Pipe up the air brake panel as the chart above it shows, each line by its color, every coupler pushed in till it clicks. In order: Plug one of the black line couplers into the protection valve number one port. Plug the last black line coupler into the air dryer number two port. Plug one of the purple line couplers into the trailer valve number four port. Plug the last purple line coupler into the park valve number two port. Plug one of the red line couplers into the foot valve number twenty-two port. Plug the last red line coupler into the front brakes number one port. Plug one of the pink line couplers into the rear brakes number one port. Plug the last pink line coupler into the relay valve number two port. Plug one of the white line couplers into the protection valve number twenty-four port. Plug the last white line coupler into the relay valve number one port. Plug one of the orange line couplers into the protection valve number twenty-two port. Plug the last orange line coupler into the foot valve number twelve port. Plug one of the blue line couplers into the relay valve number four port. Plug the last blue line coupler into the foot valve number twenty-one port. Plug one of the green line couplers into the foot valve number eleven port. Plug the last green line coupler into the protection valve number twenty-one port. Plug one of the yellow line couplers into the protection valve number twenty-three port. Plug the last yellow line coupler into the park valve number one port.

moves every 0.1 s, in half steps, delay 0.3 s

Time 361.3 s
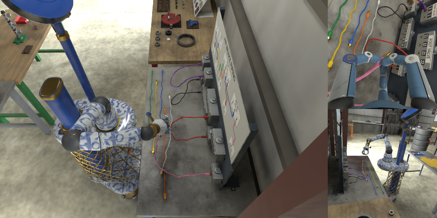C554 R501772415544568558590464475007t500487633i506503627m489510634e395710364

R550496444498540501500
R550496444496540502500
R549498446496538502500
R549498446498538501500
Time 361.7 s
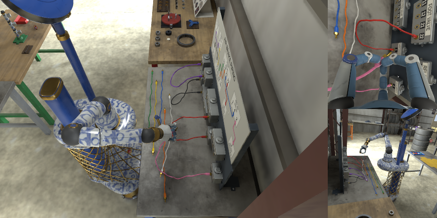C554 R512771402557570543580465451007t500487633i505503627m489510634e399702368

R550498445498538501500
R550498445499538503500
R550498445499538503500
R550498445496538502500
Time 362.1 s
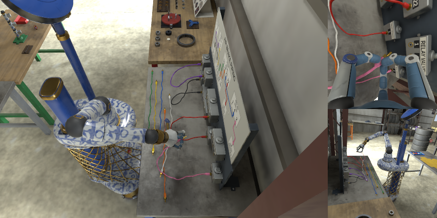C554 R522771389566571525564465431007t500487633i505503627m489510634e406694374

R551500447496538502500
R555500452499536503500
R561508469498524501500
R564516487i500500502m508491492
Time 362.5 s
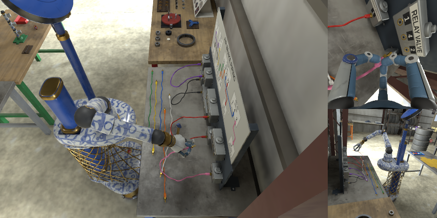C554 R533771376569572506543466416007t500487633i505503627m489510634e419687382

R556518498498504501500
R541514500
R520508502e520510500
R507502501i501501502m506491493e506504498
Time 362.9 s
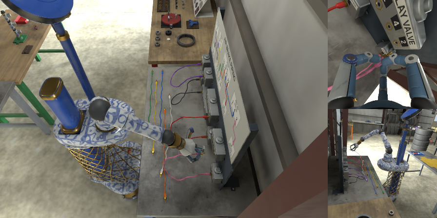C554 R544773371569573499534466412007t500487633i505503627m489510634e432689386

Rt500505496i503501503m505492494
hold
hold
Ri501501502
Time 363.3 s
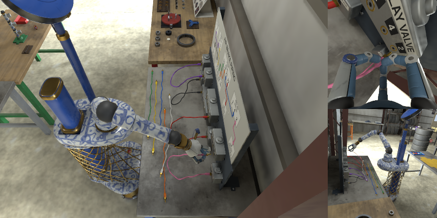C554 R549774371569573498534466412007t500487633i505503627m489510634e435690385

hold
hold
R505498502499500503500
R511496504499498507500
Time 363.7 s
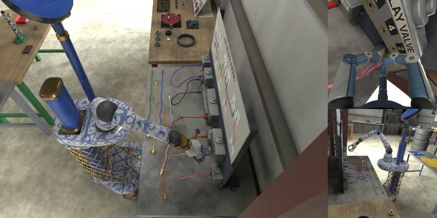C554 R549774372569573498534466412009t500486633i507504629m488509634e435690385

R513494505500498509500i500499500m506494494
R512494503501500508500
R509498500
R506504498
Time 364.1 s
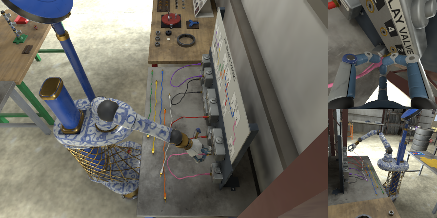C554 R550774372566575498536467413009t500486633i507504629m488509634e437691387

R505506496
R507506495
R507502497
R506498499
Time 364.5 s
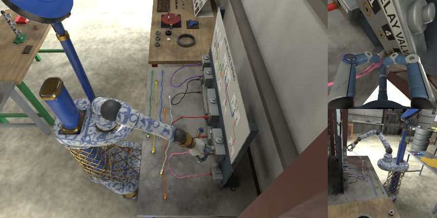C554 R552774372564577499536468412009t500486633i507504629m488509634e439692387

R507496501499500498500
R506496499498500496500t500505497m506495495
R506496499499500492500t500506496i499500500m508495494
R504498498500500489500t500507496i498499500
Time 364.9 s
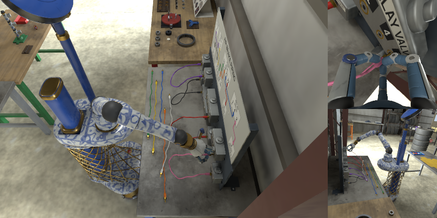C554 R553774372564576499536468412009t500486633i507503628m488509633e440693387

R504498498500500491500i498499499m509494493
hold
hold
Rm509494494
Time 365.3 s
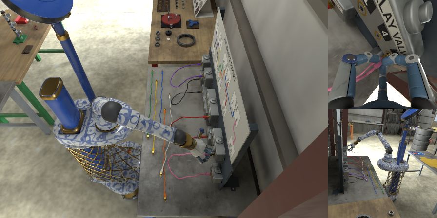C554 R554774371568573498534466413008t500487633i507503628m488509633e439693386

hold
hold
R503500501500500491500t500508495i497499499m511493492
R504498500499500483500t500510493i495497497m513491490
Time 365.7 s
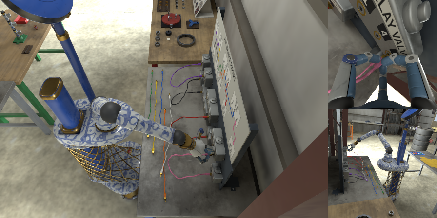C554 R554774371569572498534465413007t500487633i506503627m488509633e439693385

R506498499500500480500t500511493i494497497m514491489
R507498501500500480500
R507498501499500483500t500511492i496498498
R507496501500498485500i497498499
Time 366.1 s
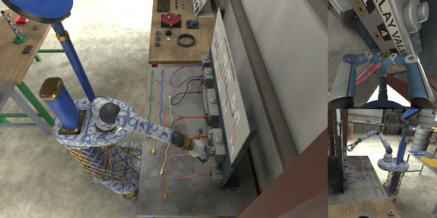C554 R554774371574567498531463413007t500487633i505502627m488509633e437694383

R507496501500498489500m514490488
R504500500
hold
hold
